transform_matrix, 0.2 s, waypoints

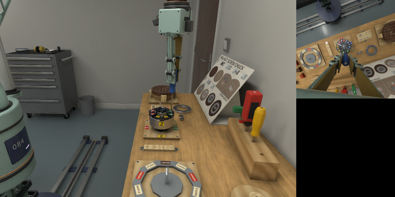R 797 69 238, 0 0 -100, 46 89 0, 25. Camera 730 -645 432, -4 93 -38, 100 5 0
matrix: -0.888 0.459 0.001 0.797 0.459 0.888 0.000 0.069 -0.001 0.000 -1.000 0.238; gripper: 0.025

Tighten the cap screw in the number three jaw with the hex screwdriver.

matrix: -0.850 0.527 0.001 0.797 0.527 0.850 0.000 0.069 -0.001 0.000 -1.000 0.238; gripper: 0.000
